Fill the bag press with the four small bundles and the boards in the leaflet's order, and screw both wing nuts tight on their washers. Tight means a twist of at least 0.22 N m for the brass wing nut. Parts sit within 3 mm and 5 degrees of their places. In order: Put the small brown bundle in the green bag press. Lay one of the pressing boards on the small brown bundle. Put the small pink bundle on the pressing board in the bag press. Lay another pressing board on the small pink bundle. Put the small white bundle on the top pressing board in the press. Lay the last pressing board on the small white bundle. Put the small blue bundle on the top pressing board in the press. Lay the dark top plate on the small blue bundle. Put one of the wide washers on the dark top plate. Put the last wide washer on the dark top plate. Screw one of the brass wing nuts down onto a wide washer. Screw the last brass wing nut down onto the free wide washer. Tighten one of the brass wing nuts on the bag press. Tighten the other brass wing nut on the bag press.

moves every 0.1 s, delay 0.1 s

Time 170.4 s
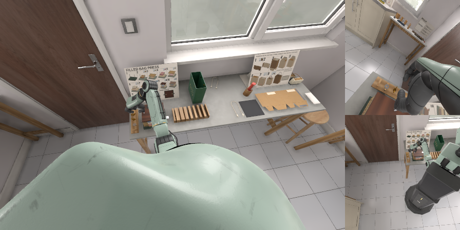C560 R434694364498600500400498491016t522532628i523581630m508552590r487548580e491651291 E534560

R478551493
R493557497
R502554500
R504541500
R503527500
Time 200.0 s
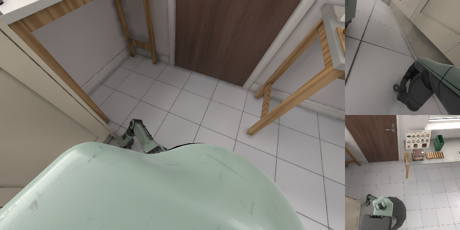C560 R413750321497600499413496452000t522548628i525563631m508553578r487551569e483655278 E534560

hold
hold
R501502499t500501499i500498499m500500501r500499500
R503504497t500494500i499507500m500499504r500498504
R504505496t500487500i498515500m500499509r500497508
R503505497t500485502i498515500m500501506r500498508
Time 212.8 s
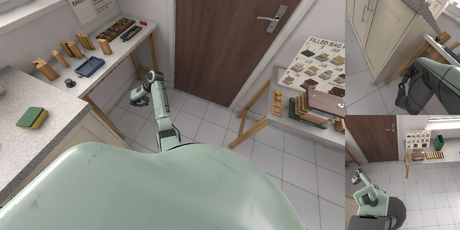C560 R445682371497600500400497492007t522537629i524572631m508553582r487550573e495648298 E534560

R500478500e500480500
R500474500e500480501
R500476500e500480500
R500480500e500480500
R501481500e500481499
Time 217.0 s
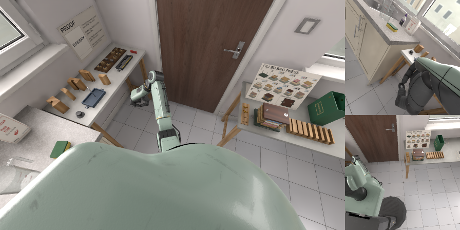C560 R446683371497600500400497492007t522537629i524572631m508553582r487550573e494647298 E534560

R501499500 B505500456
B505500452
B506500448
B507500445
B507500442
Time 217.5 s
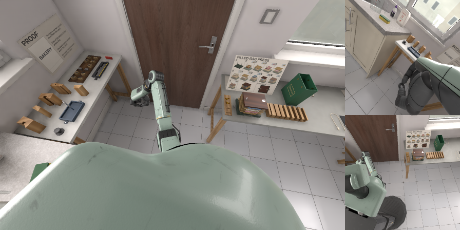C560 R446682371497600500400497492007t522537629i524572631m508553582r487550573e494647298 E534560

B507500440
R501500500 B507500437
B507500435
B507499433
B508499433
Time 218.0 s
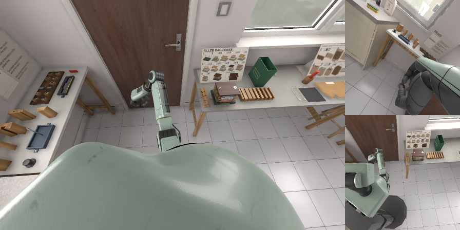C560 R446683372497600499400497492007t522537629i524572631m508553582r487550573e493647298 E534560

B508499432
B508499431
B508499430
B508499431
B508499431
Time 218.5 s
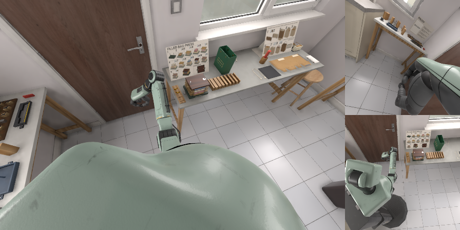C560 R446683371497600499400497492007t522537629i524572631m508553582r487550573e493647298 E534560

B508499432
B508499433
B507499434
B507499436
B507499438
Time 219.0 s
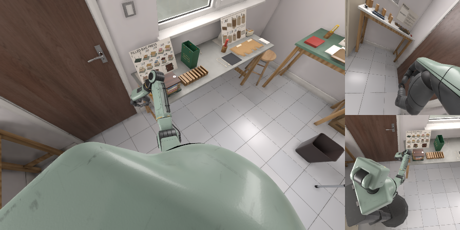C560 R446683371497600499400497492007t522537629i524572631m508553582r487550573e493647298 E534560

B507499440
B507499442
B506499446
B505500450
R499499499 B505500452
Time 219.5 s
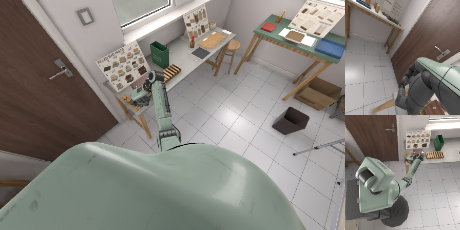C560 R446683371497600499400497492007t522537629i524572631m508553582r487550573e494647298 E534560

B505500455
B505500459
B504500463
B503500468
R499500499 B503500472
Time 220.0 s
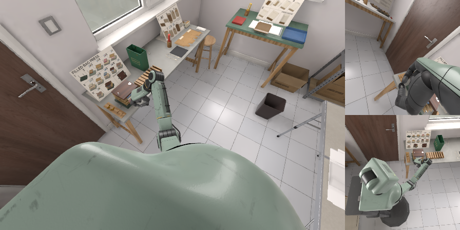C560 R446682371497600499400497492007t522537629i524572631m508553582r487550573e495647298 E534560

B503500477
B502500481
R499500500 B501500486
B501500491
hold
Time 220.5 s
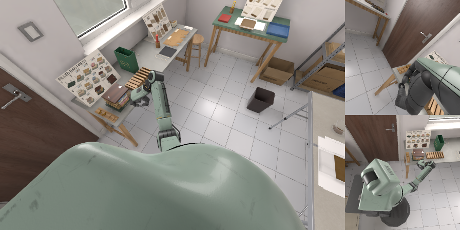C560 R445682371497600499400497492007t522537629i524572631m508553582r487550573e495647298 E534560

B503500502
B507500508
B514500514
B520500521
B526500527
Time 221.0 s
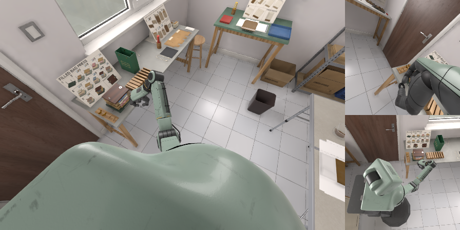C560 R446682372497600500400497492007t522537629i524572631m508553582r487550573e495647298 E534560

R500500501 B532501533
R499500500 B538501539
B543501542
B547502546
B551502551
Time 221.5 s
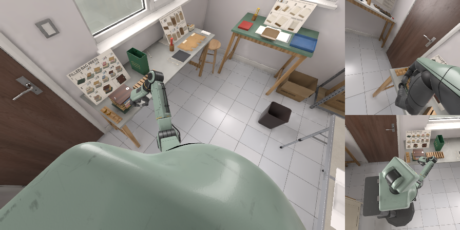C560 R445682371497600500400497492007t522537629i524572631m508553582r487550573e495647296 E534560

B554503553
B558503556
B561503558
B562504560
B563504563
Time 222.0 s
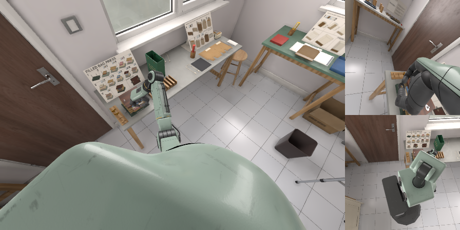C560 R445682371497600500400497492007t522537629i524572631m508553582r487550573e495647295 E534560

B564504560
B564504560
R499500500 B563504560
B562504559
B560504557
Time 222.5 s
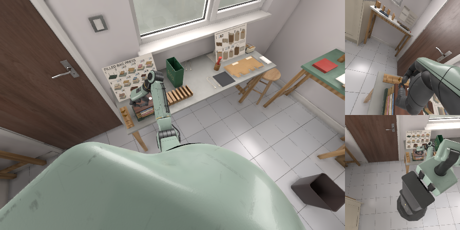C560 R445682371497600500400497492007t522537629i524572631m508553582r487550573e495647298 E534560

B557503554
R500500500 B554503550
B551503548
B546503544
B541502538
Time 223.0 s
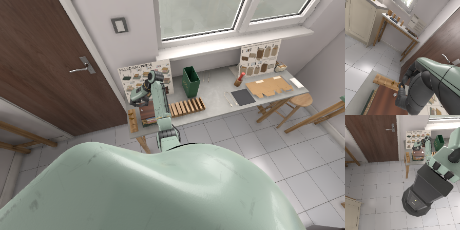C560 R445682371497600499400497492007t522537629i524572631m508553582r487550573e495647296 E534560

B537502532
B531502529
B525501523
R500500499 B519501516
R501499500 B513501512
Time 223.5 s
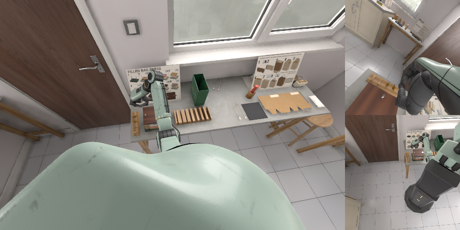C560 R445683371497600499400497492007t522537629i524572631m508553582r487550573e495647297 E534560

B507501508
R500499499
hold
hold
hold
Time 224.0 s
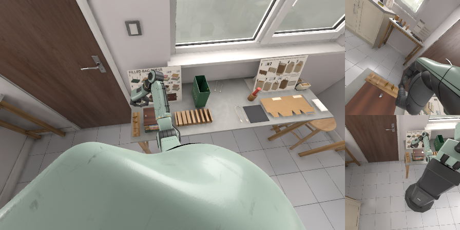C560 R446682371497600500400497492007t522537629i524572631m508553582r487550573e495647298 E534560

hold
hold
hold
R503506496 B500500500
R506514493500501500500
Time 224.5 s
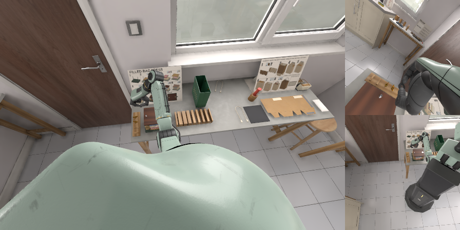C560 R446683371497600500400497492007t522537629i524572631m508553582r487550573e495647298 E534560

R509521490500502500500
R510525488500502501500
R509525489
R507521492501501500500
R504516495
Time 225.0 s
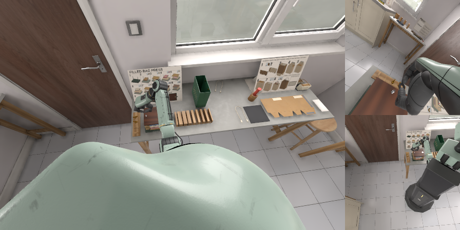C560 R450695366496600500400496494007t522537629i524572631m508553582r487550573e498652290 E534560

R501512498
R500508499
R500506500
hold
hold
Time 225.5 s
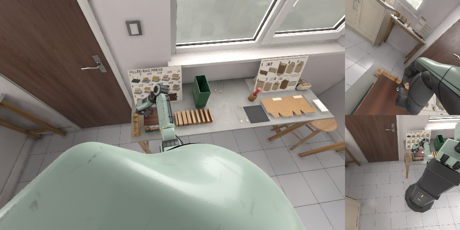C560 R451700365497600500400497495007t522537629i524572631m508553582r487550573e499654288 E534560

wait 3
R500501499
R500503499500501499500
R500504499
R500503500
R500504500
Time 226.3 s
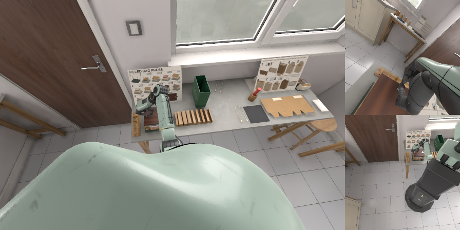C560 R451701365498600500400498496007t522537629i524572631m508553582r487550573e499654287 E534560

R501504500
R501505499
R500506500
R500506500
R500504500
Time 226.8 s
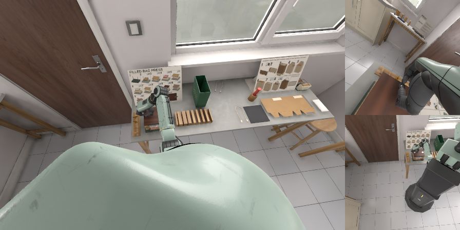C560 R451704365498600500400498496007t522537629i524572631m508553582r487550573e499654287 E534560

hold
hold
hold
Rt500501500i500499500
Rt499500500i500499500
Rt500499500i500501500
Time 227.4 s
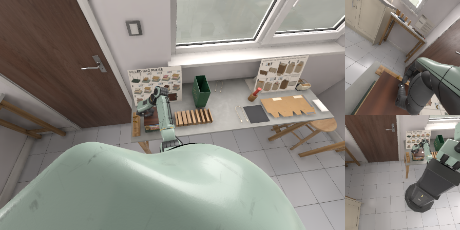C560 R451705365498600500400498496007t522537629i524573631m508553582r487550573e499654287 E534560

hold
Rt501498500i500502500
Rt500495500i499506500m500500504r500499503
Ri499507499m500499505r500499505
Rt500498500m500500505r500499505
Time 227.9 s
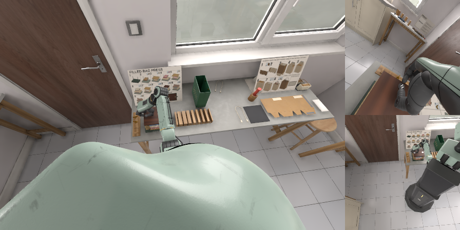C560 R451705365498600500400498496013t522533629i523577631m508553584r487549574e499654287 E534560

Rm500500504r500499504
Ri500501500
hold
hold
R500490500
R500481500
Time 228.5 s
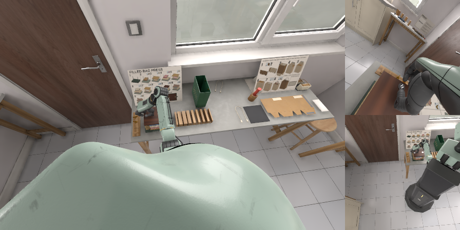C560 R451705365498600500400498496016t522532629i523581630m508553589r487548579e499654287 E534560

R500477500
R500479500
R500487500
hold
hold
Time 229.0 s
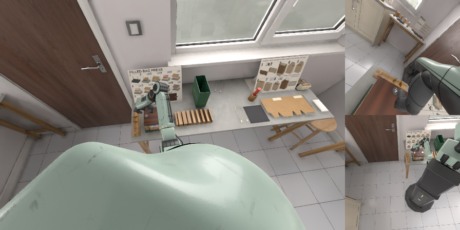C560 R451695365498600501400498496016t522532629i523581630m508553589r487548579e499653288 E534560

Ri500500501
Rt500497505i498504507
Rt500486515i497518516
Rt502469519i497533517
Rt499463513i499533510
Rt499471504i500524501
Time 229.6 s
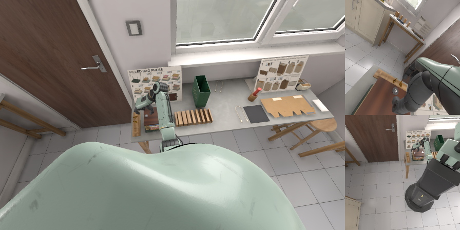C560 R451695365498600500400498496053t523509647i519609649m508553589r487548579e499653288 E534560

Rt496486498
Rt497495498
Rt498498499
R499499500500501500500t500505501i500498501
R497495501498506497500t500510501i500495501
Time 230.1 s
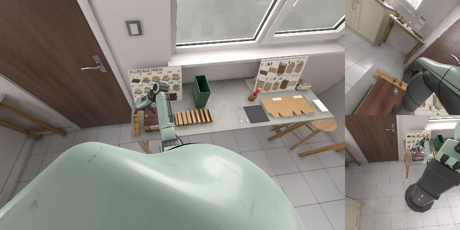C560 R451695365498600500400498496083t519487647i519625648m508553589r487548579e499653288 E534560

R495492503496513494500t500512501i500492501
R489490505494519491500t500511500i500491501
R484491507494523490500t500510500i500491500
R480492508495525490500t500511500i500490500
R480494508497526490500t500511500i500490500
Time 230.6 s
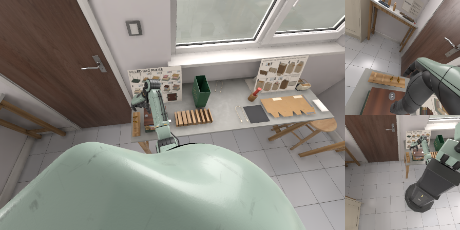C560 R446691367510599490405513527058t520505649i520611650m508553589r487548579e495652289 E534560

R479495508499527491500t500511500i500490500
R478496508501527492500t500511500i500490500
R478497508503527493500t500510500i500489500
R477499509506527494500t500509500i500489500
R478505509509527496500t500508500i500489500
